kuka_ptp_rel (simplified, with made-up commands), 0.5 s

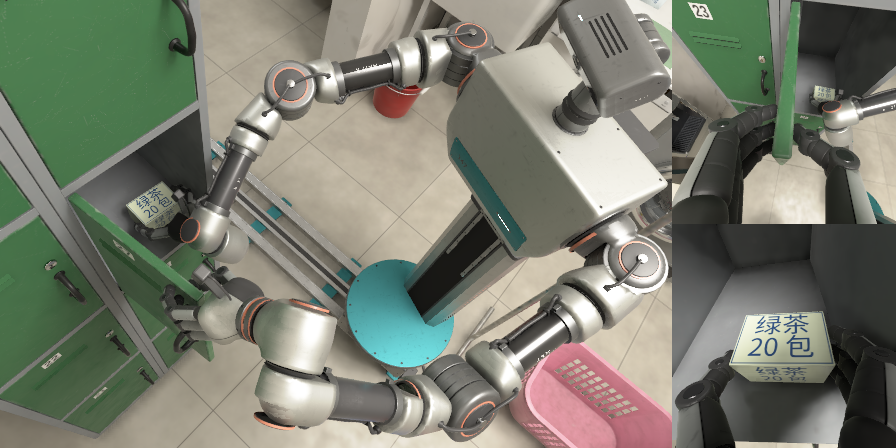R joints 82 15 -114 56 -139 89 32, 729 -331 44, 38 -78 -49, -91 -42 -4, 99, tips 0 -61 145, 23 56 146, 0 56 146, -23 56 146. L joints 75 10 -32 61 -114 80 -119, 753 5 379, 40 -66 -64, -87 -50 -4, 12, tips 0 15 144, 23 -14 146, 0 -14 146, -23 -14 146. Torso joints 825. Base. Camera 782 268 1108, -35 -34 -87, -88 45 18

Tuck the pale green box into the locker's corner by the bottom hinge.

R: PTP_REL {A1 0.21, A2 -0.27, A3 0.12, A4 -0.09, A5 0.14, A6 0.26, A7 -0.19}
R: GRIP(81.8)
R: SET_thumb({thumb_x 0.0, thumb_y 7.4, thumb_z 0.9})
R: SET_index({index_x 0.0, index_y -4.1, index_z -0.2})
R: SET_middle({middle_x 0.0, middle_y -1.5, middle_z -0.1})
R: SET_ring({ring_x 0.0, ring_y -4.1, ring_z -0.2})
L: GRIP(0.0)
